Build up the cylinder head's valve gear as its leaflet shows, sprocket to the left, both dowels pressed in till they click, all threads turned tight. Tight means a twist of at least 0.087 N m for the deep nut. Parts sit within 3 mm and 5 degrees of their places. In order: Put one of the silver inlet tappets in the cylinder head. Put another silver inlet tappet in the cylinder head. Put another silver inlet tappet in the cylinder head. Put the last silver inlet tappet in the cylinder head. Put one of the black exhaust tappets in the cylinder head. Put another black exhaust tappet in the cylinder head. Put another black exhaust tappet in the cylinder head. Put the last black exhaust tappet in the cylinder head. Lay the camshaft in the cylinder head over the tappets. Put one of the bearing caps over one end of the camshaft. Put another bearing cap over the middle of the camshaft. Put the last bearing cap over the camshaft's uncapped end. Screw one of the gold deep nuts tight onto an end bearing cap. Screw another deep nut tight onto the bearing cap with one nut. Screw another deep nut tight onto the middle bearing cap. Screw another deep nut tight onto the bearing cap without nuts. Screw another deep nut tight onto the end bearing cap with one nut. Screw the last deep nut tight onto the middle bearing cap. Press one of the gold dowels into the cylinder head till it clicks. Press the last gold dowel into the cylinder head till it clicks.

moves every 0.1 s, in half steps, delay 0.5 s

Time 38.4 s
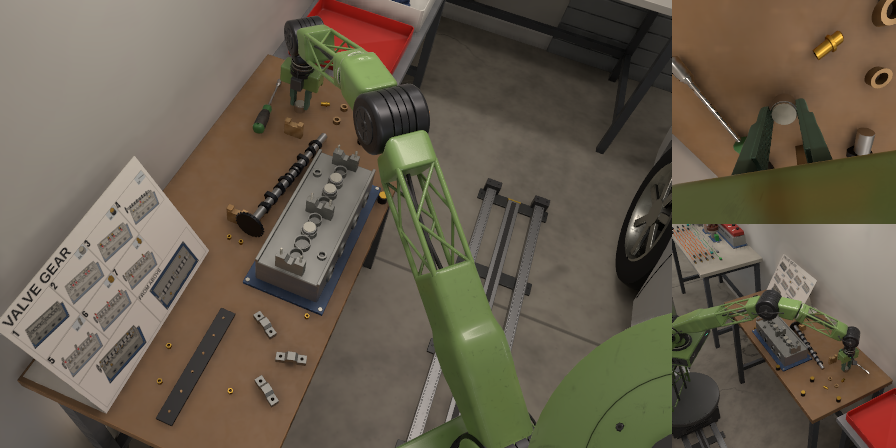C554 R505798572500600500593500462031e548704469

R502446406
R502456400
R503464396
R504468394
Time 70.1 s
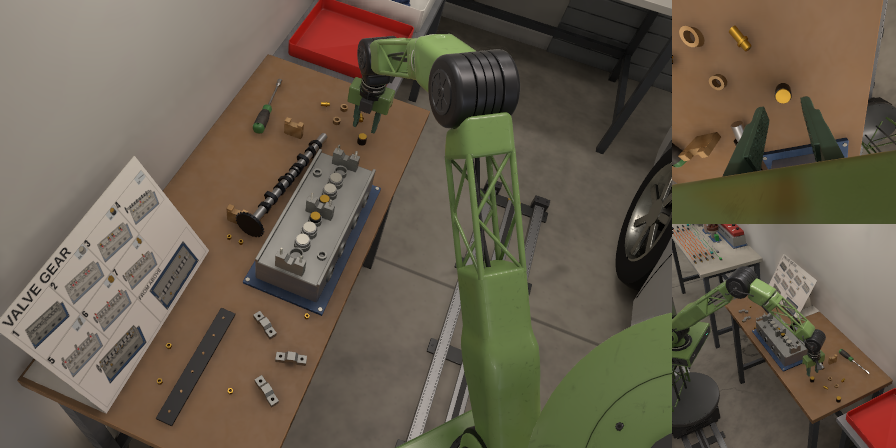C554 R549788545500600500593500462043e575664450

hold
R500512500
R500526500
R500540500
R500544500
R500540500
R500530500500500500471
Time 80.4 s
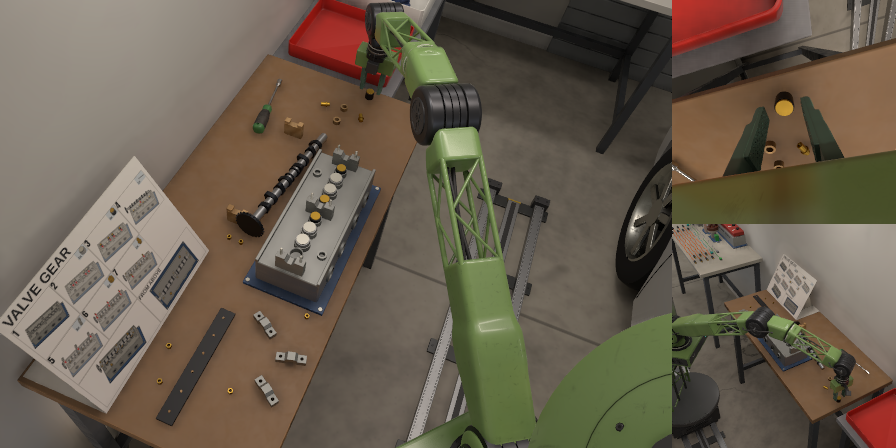C554 R556798592500600500593500462043e578710481

hold
hold
hold
hold
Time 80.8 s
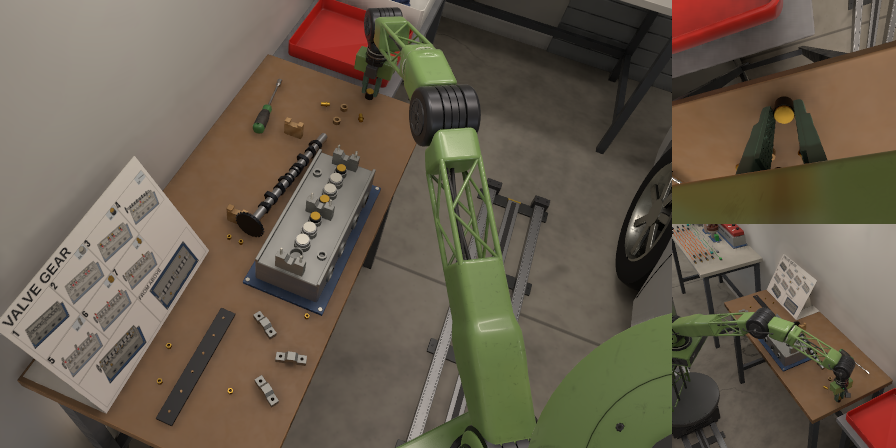C554 R556800592500600500593500462025e578710482

R500484500
R500464500
R500436500
R500422500
R500430500
R500454500
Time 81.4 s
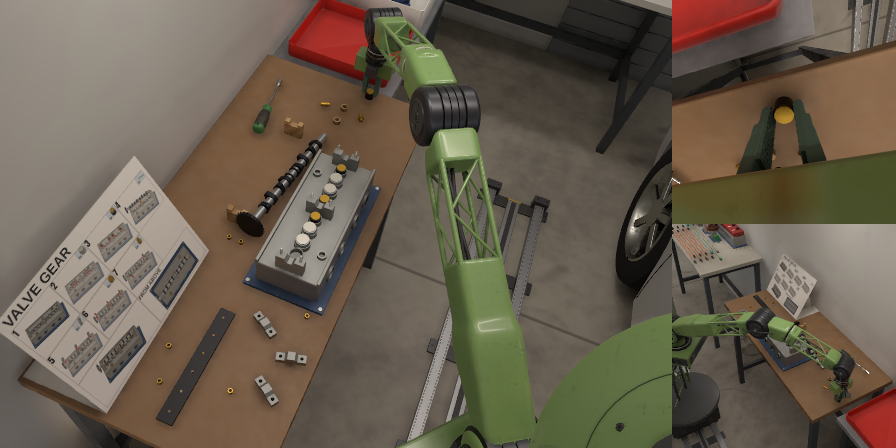C554 R556800592500600500593500462025e578710481

R500482500
hold
hold
hold
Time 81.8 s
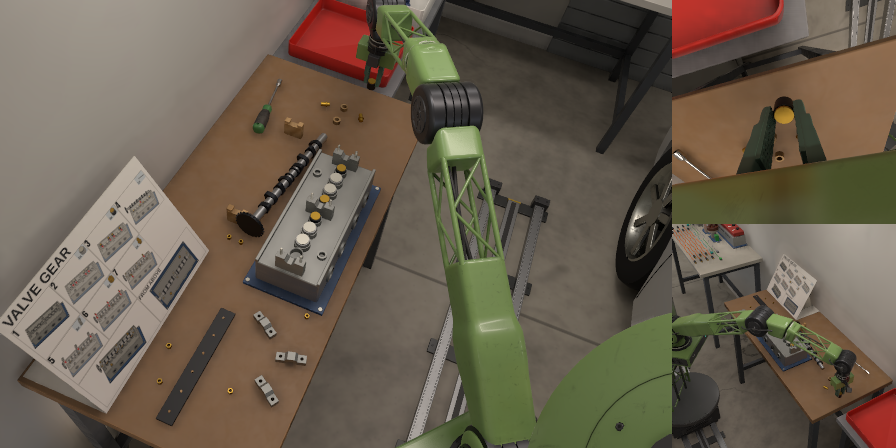C554 R556786592500600500593500462025e578706480

hold
hold
B498502500
B493508499
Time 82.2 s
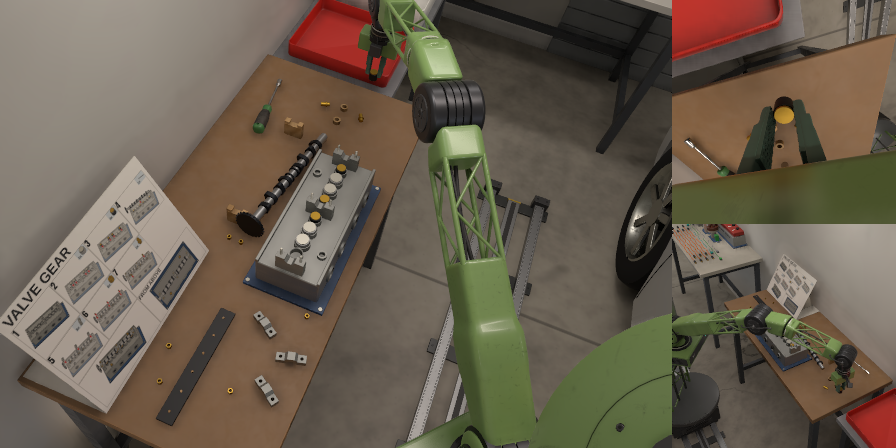C554 R556782592500600500593500462025e578706479

B485516498
B477525497
B471533497
B465539496
B460543496
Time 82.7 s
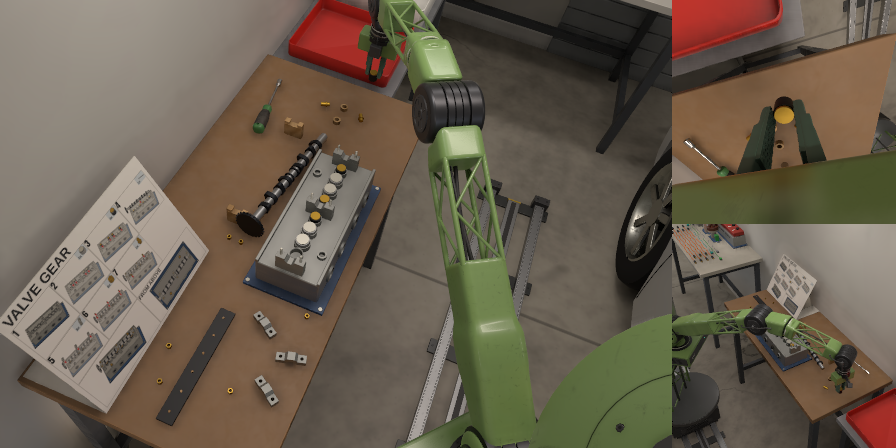C554 R556782589500600499592500462025e578706478

B457546495
B456548495
B456548495
B457546495
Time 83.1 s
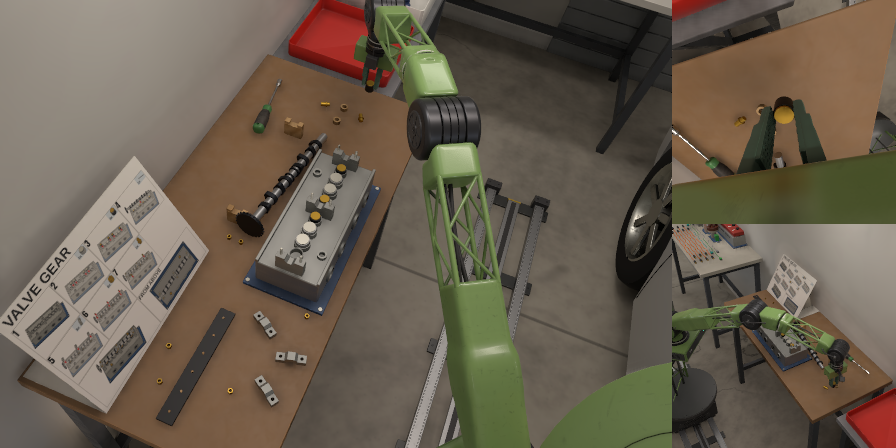C554 R552782574500600500592500461025e572706462

B459543495
B463538496
B469532497
B476526497
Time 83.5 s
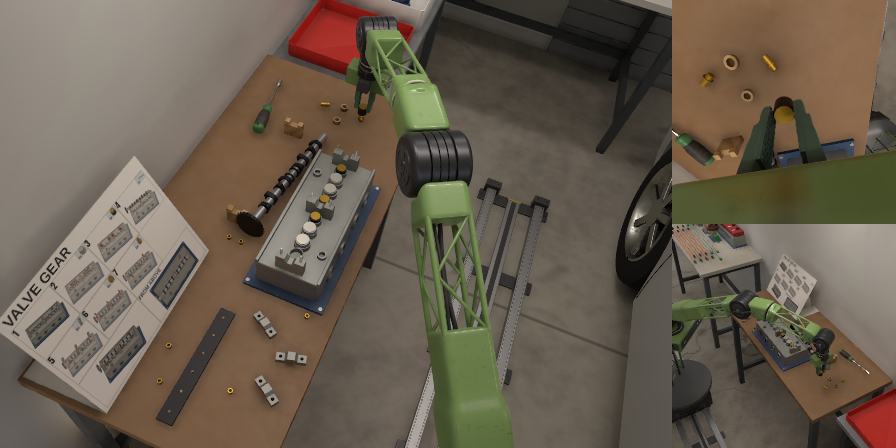C554 R545782549500600500592500460025e564706436

B483518498
B491509499
hold
hold
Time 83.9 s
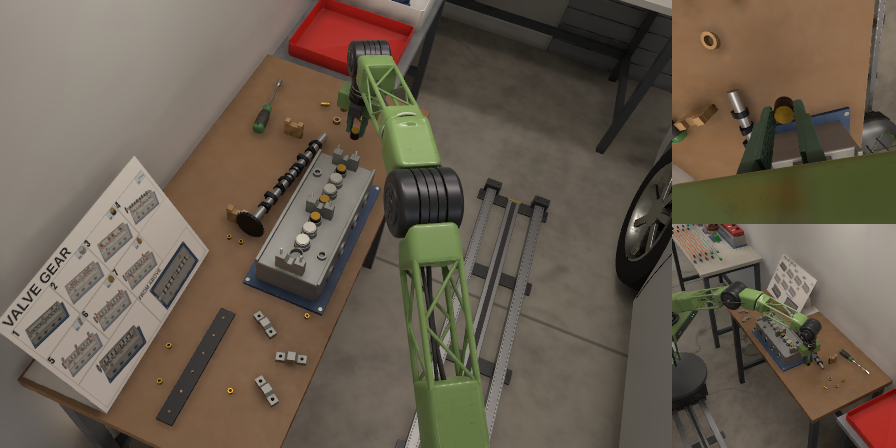C554 R540782528500600500591500459025e558705415

hold
hold
hold
hold
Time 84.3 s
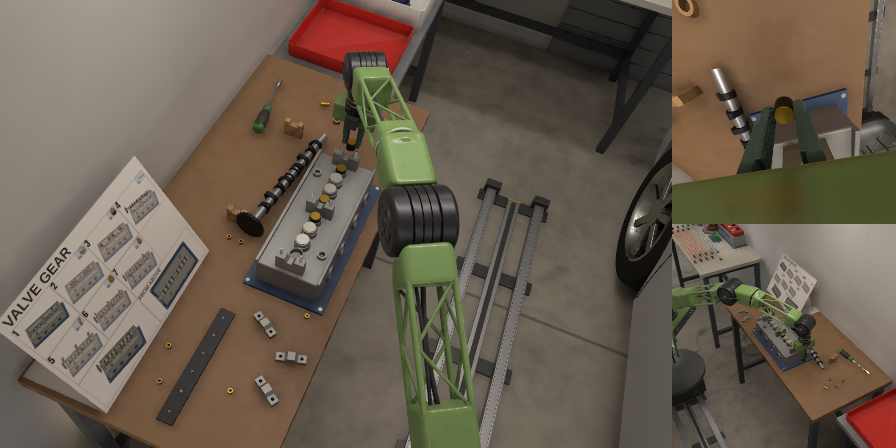C554 R539782522500600500591500458025e555705408

R498496499
R500492497
R498482493
R495468486
R490446477
R488430470
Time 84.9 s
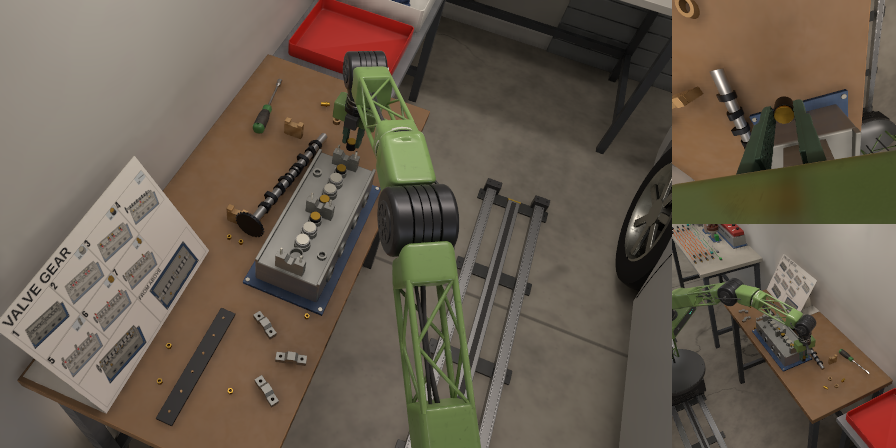C554 R539782522500600500591500458025e556705409

R485424458
R481424447
R474442426500498500500
R468468411
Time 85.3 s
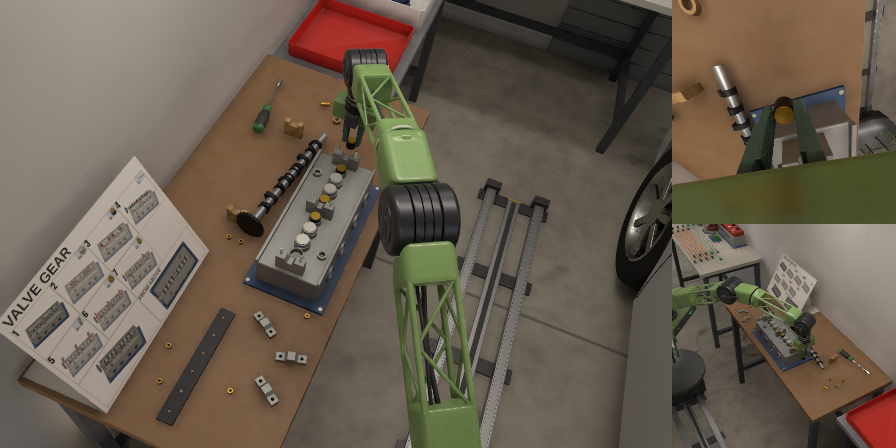C554 R538777520500600500591500458025e555700405

R464484403
R462494402
R462500402497498500500
R462498402
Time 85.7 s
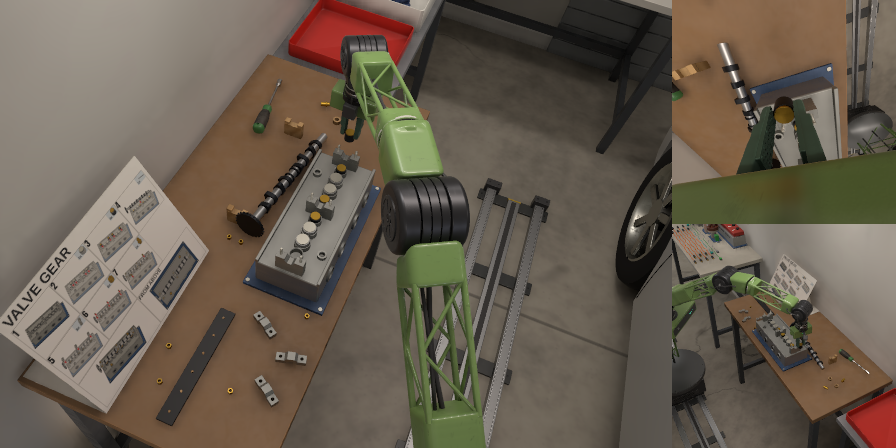C554 R534761510500600500591500458025e553682394

R462498402500498500500
R463498401
R463498401
R464498403
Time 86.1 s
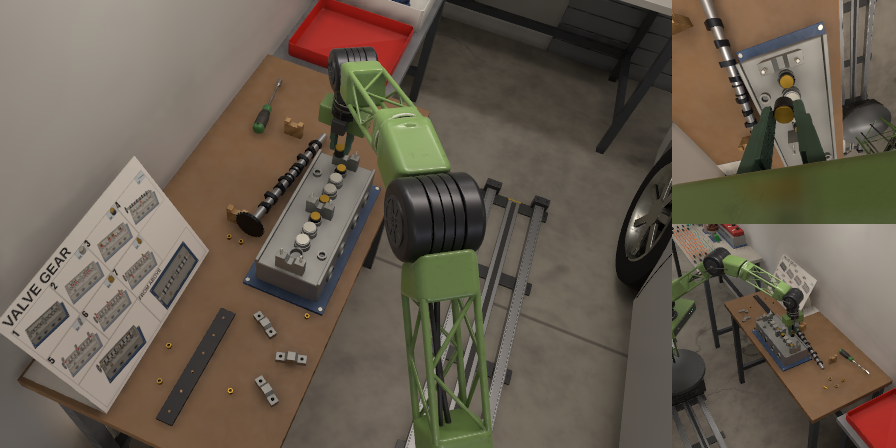C554 R526759489500600500591500459025e550663378

R462498402497498500500
R462500402
R464504406500498500500
R466512413
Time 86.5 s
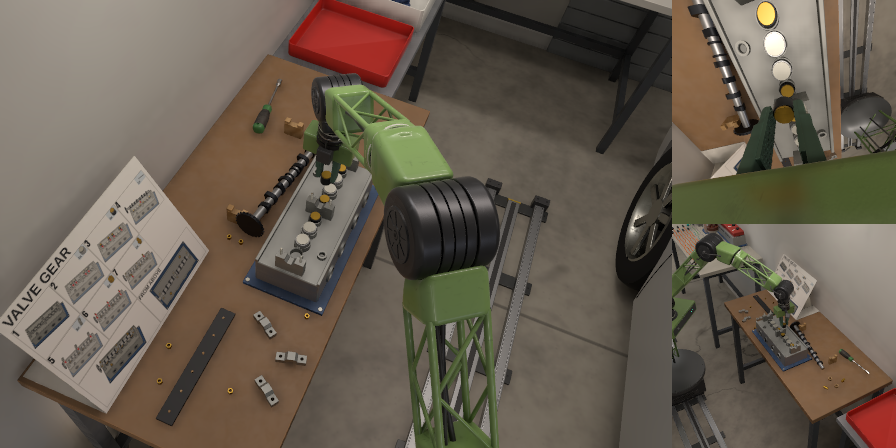C554 R518759467500600501592500460025e547649362

R475530435
R484550459
R493552479
R498538493
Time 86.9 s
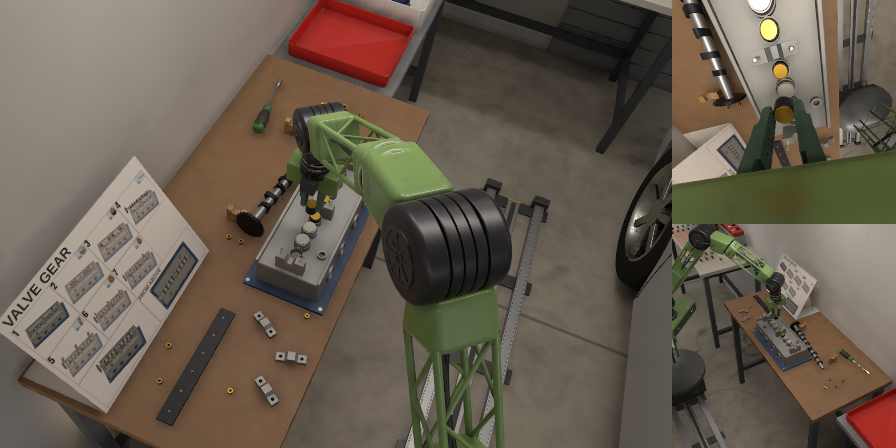C554 R510759446500600500592500461025e544640348

R500522500
R500512500
R500504500
hold
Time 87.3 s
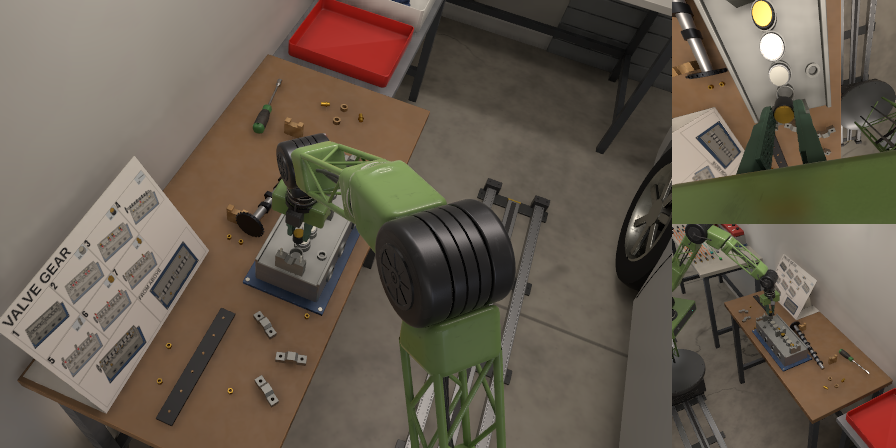C554 R505767433500600500592500462025e541639345

hold
hold
hold
R502508501
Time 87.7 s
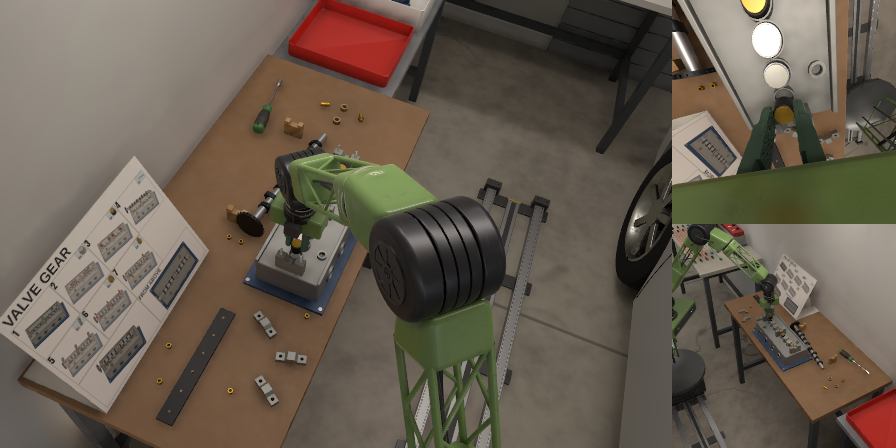C554 R505771433500600500592500462025e541640346

R502518501
R499522502
R500518500
R500518500
R500516500
R500516500
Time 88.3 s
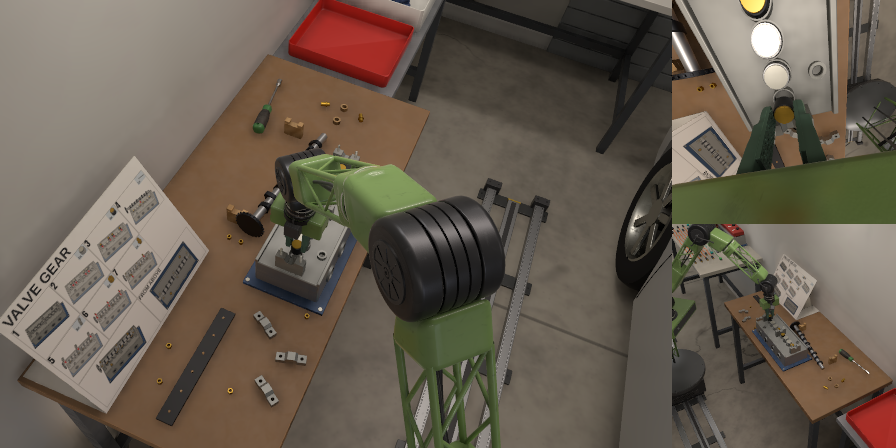C554 R505773433500600500592500462025e540640347

R500512500
hold
R500502500
hold
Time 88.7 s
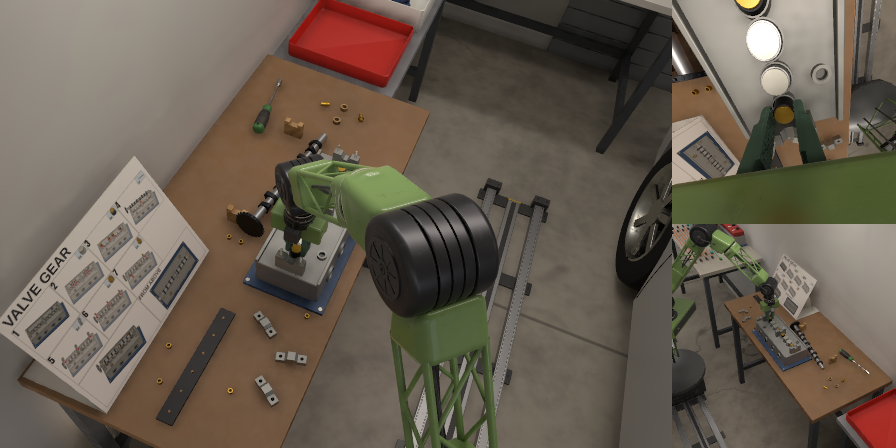C554 R505777433500600500592500462025e540642349

hold
R500498500500500500510
R500498500500500500509
R500498500
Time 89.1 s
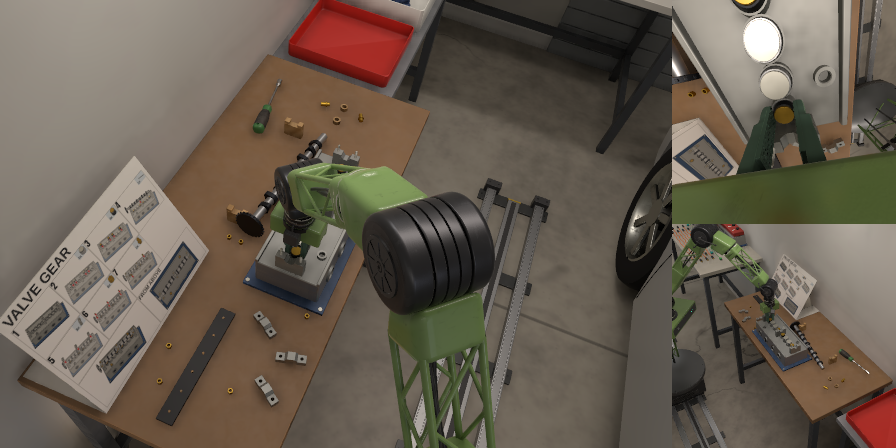C554 R505779433500600500592500462025e539643350

hold
hold
hold
hold
hold
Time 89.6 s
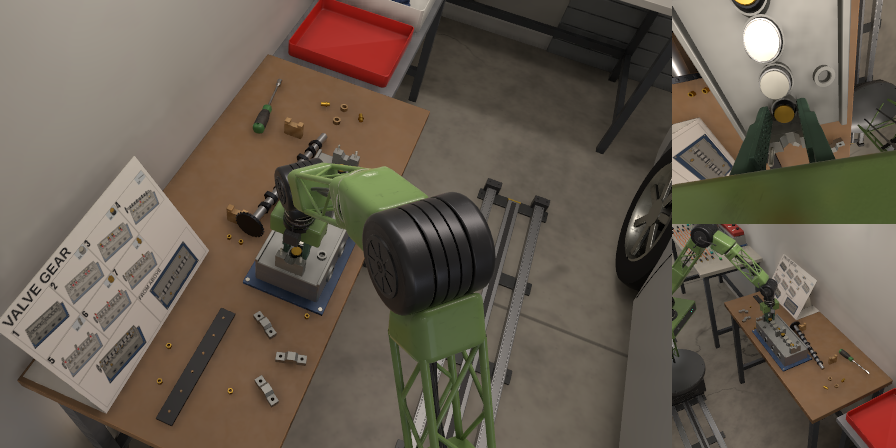C554 R505779433500600500592500462034e539642350

R500496500
R500490500
R500478500
R500464500500500500520
R500446500
R499438504
R495446526497500498500
R487464553495502496500
